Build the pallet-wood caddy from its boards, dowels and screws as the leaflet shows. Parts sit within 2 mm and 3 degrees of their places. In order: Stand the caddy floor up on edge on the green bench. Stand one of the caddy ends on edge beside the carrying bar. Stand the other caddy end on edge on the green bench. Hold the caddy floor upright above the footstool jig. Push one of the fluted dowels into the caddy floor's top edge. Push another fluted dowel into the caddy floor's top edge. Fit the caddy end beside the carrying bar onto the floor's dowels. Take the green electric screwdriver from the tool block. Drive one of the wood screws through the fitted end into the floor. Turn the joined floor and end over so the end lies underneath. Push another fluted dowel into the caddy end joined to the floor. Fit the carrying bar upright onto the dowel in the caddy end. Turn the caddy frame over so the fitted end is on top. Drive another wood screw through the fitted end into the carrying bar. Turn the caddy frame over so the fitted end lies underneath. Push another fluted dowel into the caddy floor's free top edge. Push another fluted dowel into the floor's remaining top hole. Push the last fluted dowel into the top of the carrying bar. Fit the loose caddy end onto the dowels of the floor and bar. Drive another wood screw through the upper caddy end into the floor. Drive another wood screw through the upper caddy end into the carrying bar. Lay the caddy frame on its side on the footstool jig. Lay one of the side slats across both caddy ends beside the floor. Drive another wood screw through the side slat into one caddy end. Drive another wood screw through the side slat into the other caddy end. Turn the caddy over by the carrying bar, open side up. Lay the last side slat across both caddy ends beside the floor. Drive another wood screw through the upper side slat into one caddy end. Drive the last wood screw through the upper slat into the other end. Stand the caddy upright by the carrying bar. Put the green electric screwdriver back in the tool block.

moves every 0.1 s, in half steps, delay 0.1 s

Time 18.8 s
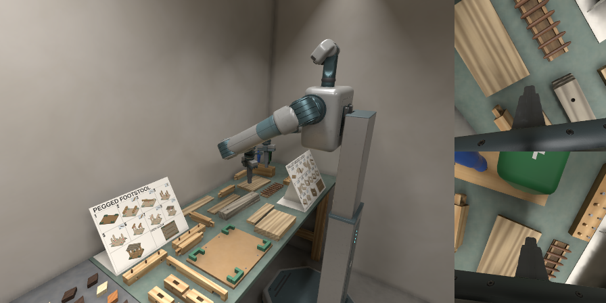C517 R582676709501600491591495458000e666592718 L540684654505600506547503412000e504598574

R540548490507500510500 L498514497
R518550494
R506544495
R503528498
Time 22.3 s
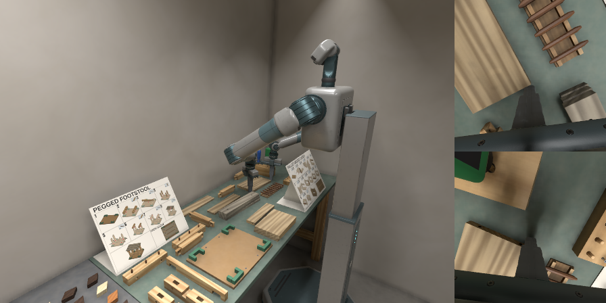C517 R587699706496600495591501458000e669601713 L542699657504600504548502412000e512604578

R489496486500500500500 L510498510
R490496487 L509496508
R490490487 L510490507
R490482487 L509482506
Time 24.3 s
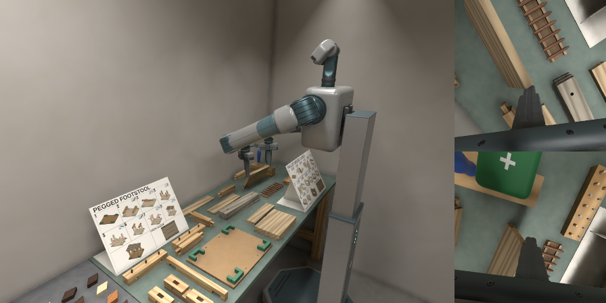C517 R582672711508599487589487457000e662592719 L537672662514599494548487413000e506591584

R461494517482498486500 L478492534488500481500
R459496516487500492500 L480496533496500488500
R464500512493500498500 L483500531
R469500509 L488500524
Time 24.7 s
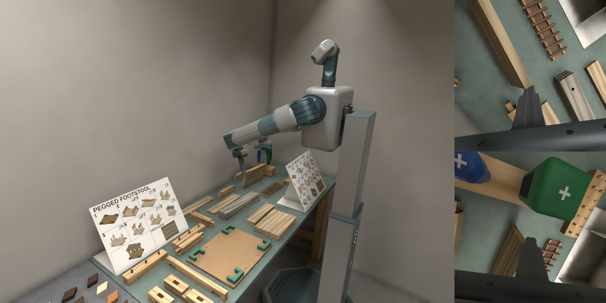C517 R576671716518596478588474459000e647592719 L531671667524596485546476414000e511588594

R477500503 L496502518503500498500
R482500496 L501500512
R487498492 L506500508
hold
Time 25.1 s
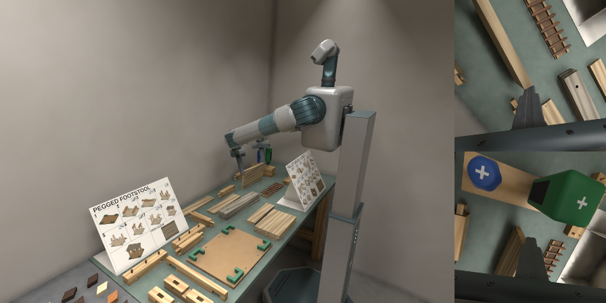C517 R574671718518596478588474459000e644592718 L529671669524596485546475415000e513587595

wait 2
R493498490 L508500501
R497498492 L506498498
R500494497 L502496493
R507488502 L497490490
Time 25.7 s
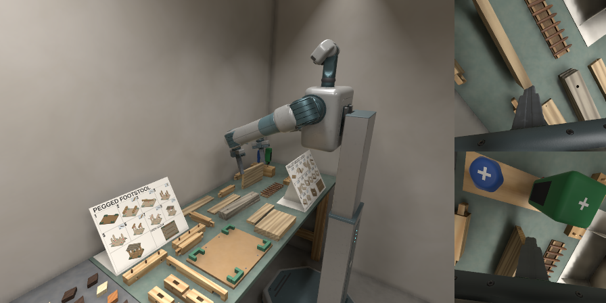C517 R573671718517596478588475459000e645592718 L529671669524596486546476414000e512587595

R509474506 L493476488
R510460507 L491460484
R509448506 L492448486
R507444502 L494442489
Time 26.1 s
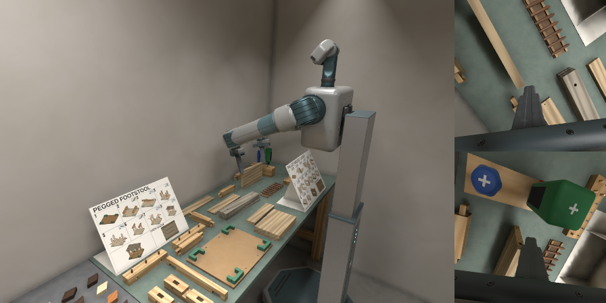C517 R574668719517596477588475460000e646591719 L528668668525596487546476414000e510587593

R504450502 L497450492
R503462500 L499464496
L502480496
L500490497
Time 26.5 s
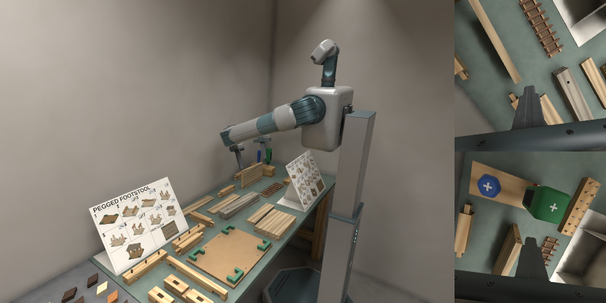C517 R575659720516596477588475460000e648587721 L527660667525596487545476414000e506583591

hold
hold
hold
hold
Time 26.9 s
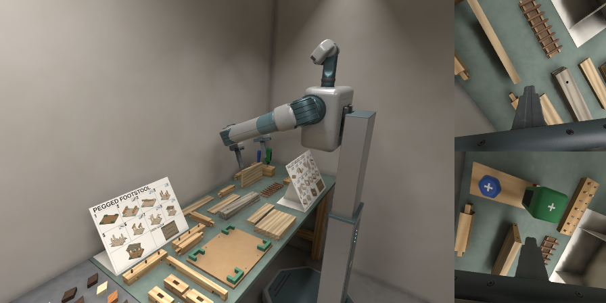C517 R575659720516596477588475460000e648587721 L527659667525596487545476414000e506583591

hold
R502498496
hold
hold
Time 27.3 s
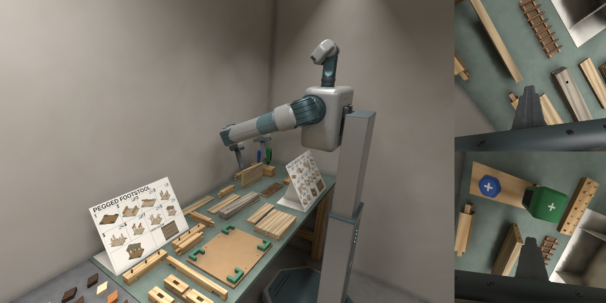C517 R575659720517596477588475460000e648587721 L527659667525596487545476414000e506583591

hold
hold
hold
hold
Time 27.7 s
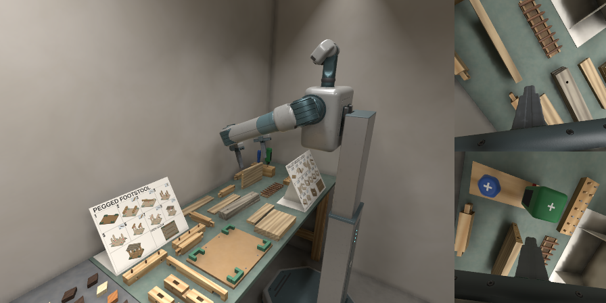C517 R575659720517596477588475460000e648587721 L527659667525596487545476414000e506583591

hold
hold
hold
R510484497
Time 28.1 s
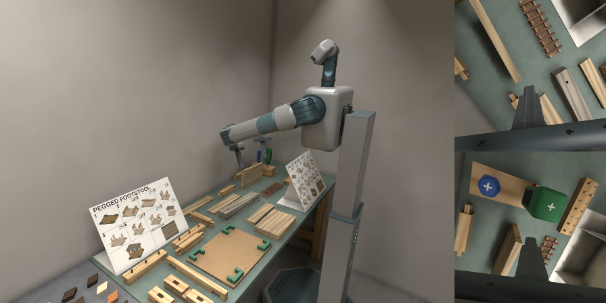C517 R575659720517596477588475460000e648587721 L527659667525596487545476414000e506583591

R522470499
R541446501
R557426502
R570408502
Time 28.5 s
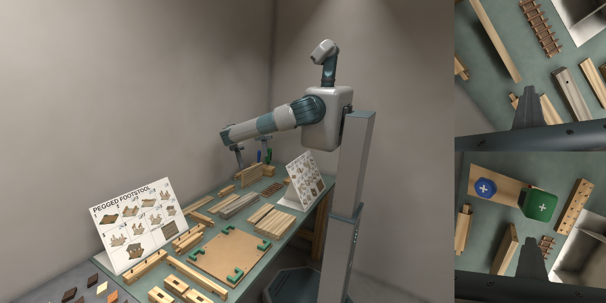C517 R578655720517596477588475460000e652585723 L527659667525596487545476414000e506583591

R577400502
R578398503
R579398505
R576400505e570428512
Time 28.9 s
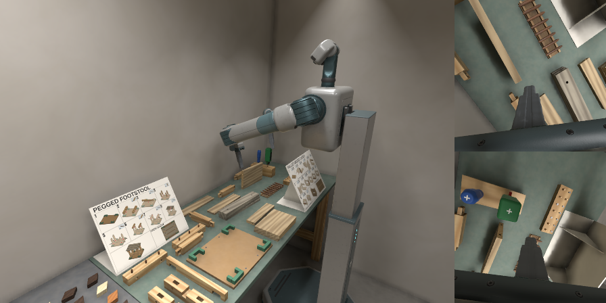C517 R591639721516596477588476459000e665577726 L527659667525596487545476414000e506583591

R572406503e561422511
R558426501e548438506
R542448499
R523470497
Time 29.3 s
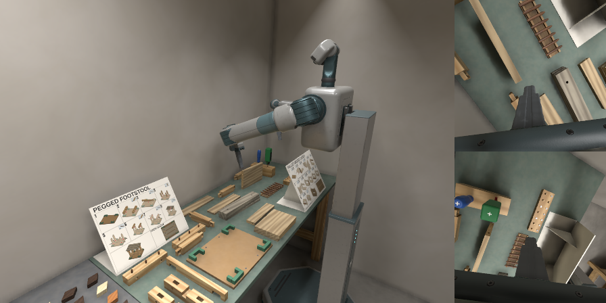C517 R604622723516596477588476459000e678563727 L527659667525596487545476414000e506583591

hold
hold
hold
hold
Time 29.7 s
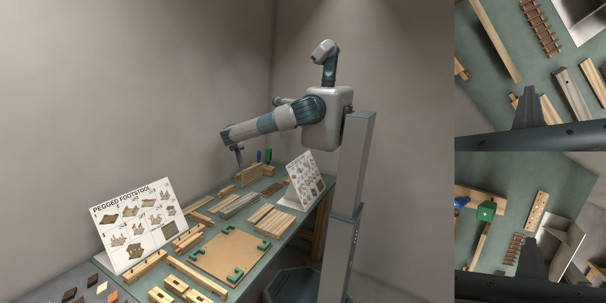C517 R606620723516596477588475460000e679562727 L527659667525596487545476414000e506583591

hold
B496503500
B489508500
B482514500
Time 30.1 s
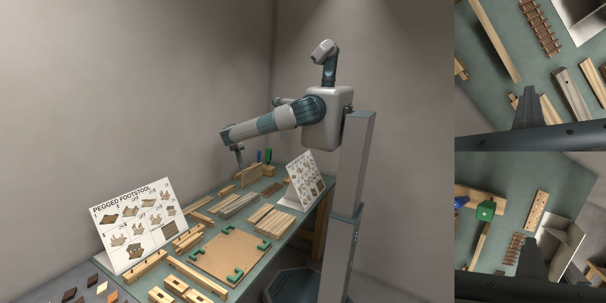C517 R606620722517596476588475460000e680562727 L527659666525596486545476414000e506583590

B475519500
B467524499
B461528499
B456532500
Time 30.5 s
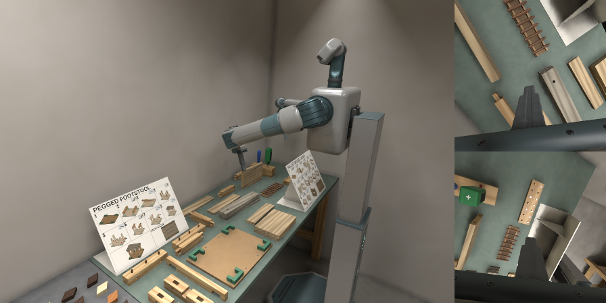C517 R612620705517596477588475459000e685562709 L532659649525596486545476414000e511583572

B452535500
B448538499
B445540499
B444541499
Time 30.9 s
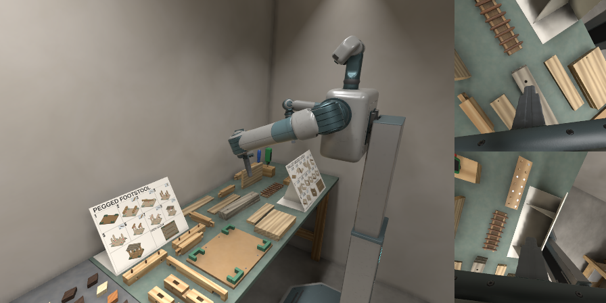C517 R620620679517596477588475459000e693562683 L541659623525596486545476414000e519583547

B444541499
B444541499
B445540500
B448538500
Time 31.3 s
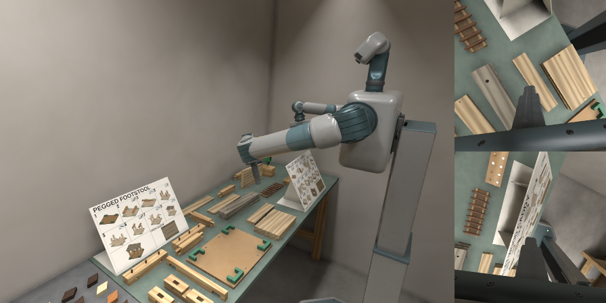C517 R629620650516596477588475459000e702562654 L550659594525596486545476414000e528583519

B452535500
B457532499
B463528499
B469523499
